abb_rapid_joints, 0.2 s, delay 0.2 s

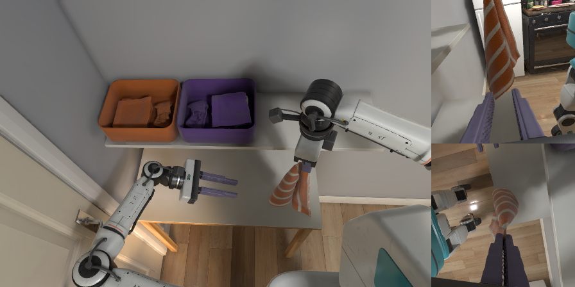R joints 135 -5 -106 62 -42 100 -5, 409 45 1227, -3 -8 -100, 93 -37 0, 3. L joints 85 79 -98 95 -22 70 -96, 412 243 1049, 0 -92 -39, -100 0 0, 31. Torso joints 404. Base. Camera 61 202 1923, 51 11 -86, 6 -99 -8
T_ROB_R: MoveAbsJ [135.0,-5.2,-106.5,62.4,-41.9,100.3,-5.2], vmax, fine, tool0;
T_ROB_R: g_MoveTo 3.2;
T_ROB_L: MoveAbsJ [85.0,79.4,-98.3,95.3,-22.2,70.3,-96.5], vmax, fine, tool0;
T_ROB_L: g_MoveTo 31.1;
Set_torso [404.2];
Set_base [0.0,0.0,0.0];

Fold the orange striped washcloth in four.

T_ROB_R: MoveAbsJ [135.8,-5.2,-108.4,61.9,-39.5,100.0,6.8], vmax, fine, tool0;
T_ROB_R: g_MoveTo 4.9;
T_ROB_L: MoveAbsJ [84.4,79.2,-98.3,95.7,-21.5,69.7,-96.8], vmax, fine, tool0;
Set_base [0.1,0.0,0.0];
